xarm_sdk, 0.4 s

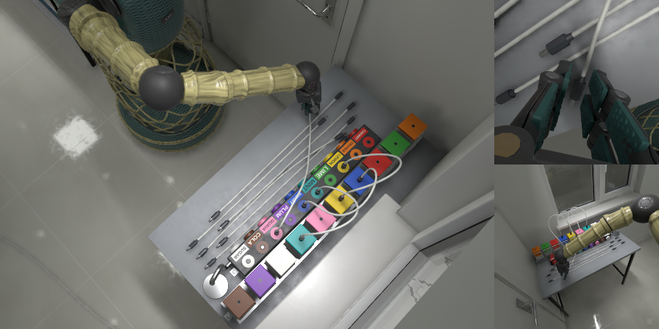R 763 122 63, 13 11 -99, -76 -63 -17, 22. Base. Camera 1115 -548 1630, -23 22 -95, 74 67 -2
arm.set_servo_cartesian([762.8, 122.0, 62.7, -170.3, 0.3, -50.2])
arm.set_gripper_position(168)
base.move(0.0, 0.0, 0.0)

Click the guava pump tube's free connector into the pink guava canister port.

arm.set_servo_cartesian([758.8, 120.6, 36.2, -169.9, 0.0, -52.6])
